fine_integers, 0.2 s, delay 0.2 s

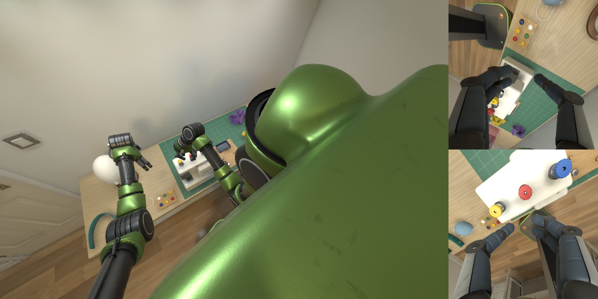R 486 -239 1096, 0 0 -100, -70 -71 0, 28, tips 0 -23 146, 12 22 147, -12 22 147. L 636 -63 1091, -24 -1 -97, 97 2 -24, 36, tips 0 27 146, 12 -26 146, -12 -26 146. Base. Camera 80 -49 1832, 33 -41 -85, -78 -62 0
48648,-23853,109588,29055,-11864,61,2794,0,-2325,14568,1152,2179,14651,-1151,2179,14651,63627,-6323,109101,-20729,-21189,2714,3555,0,2677,14573,1152,-2587,14642,-1151,-2588,14642,0,0,0

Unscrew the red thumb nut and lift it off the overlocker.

48538,-24093,109585,29072,-11871,49,2801,0,-2305,14586,1152,2232,14664,-1151,2232,14663,63513,-6570,109158,-20731,-21185,2696,3520,0,2691,14598,1151,-2558,14664,-1151,-2558,14664,-3362,-8104,666
